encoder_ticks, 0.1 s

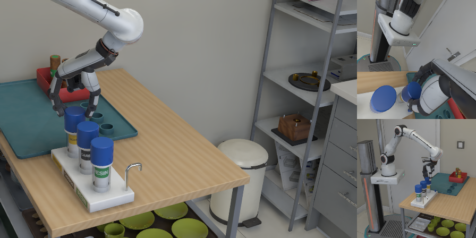R joints 25 32 87 -21 115 168, 508 -160 176, -1 0 -100, -56 83 0, 54, tips 20 29 176, 35 104 178, 8 103 178, -14 60 80, -31 60 73. Torso joints 556. Base. Camera -385 -1318 915, 67 58 -46, 68 -73 8
2338,2414,3039,1815,3354,3965,54,20,29,176,35,104,178,8,103,178,-14,60,80,-31,60,73,556,0,0,2048

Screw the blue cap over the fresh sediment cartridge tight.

2311,2425,3020,1738,3393,3862,56,20,27,176,35,107,178,8,105,177,-14,60,79,-31,60,73,556,0,0,2048
